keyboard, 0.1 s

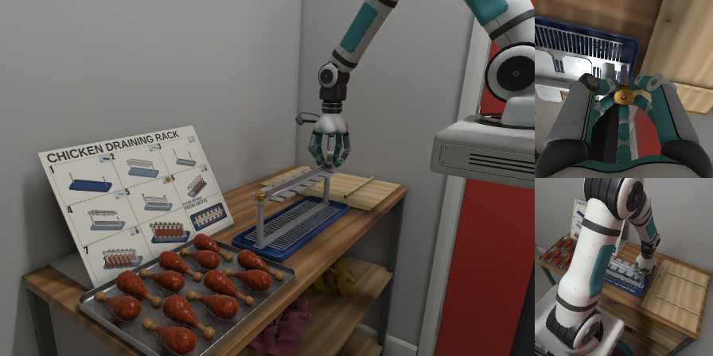R 191 299 1116, 0 100 0, 98 0 21, 34, tips 0 -25 147, 24 -8 147, 15 20 147, -14 21 147, -24 -7 147. Base. Camera 1234, 1 30 95, 100 -2 0

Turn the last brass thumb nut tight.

> q7
